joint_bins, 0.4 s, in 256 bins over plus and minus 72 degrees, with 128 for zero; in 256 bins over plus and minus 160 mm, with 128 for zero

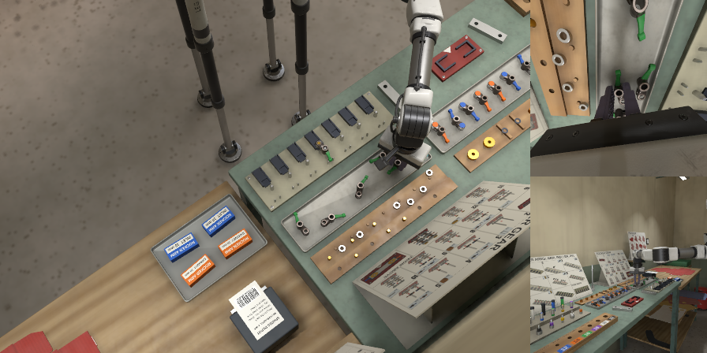R joints -66 87 94 100 -87 -86 23, 735 139 879, 0 0 -100, -84 -54 1, 17. Torso joints 667. Base. Camera 1161 -326 2236, -36 10 -93, 40 92 -5

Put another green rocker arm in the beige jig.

127 130 125 129 126 126 128 21 128 128 128 128
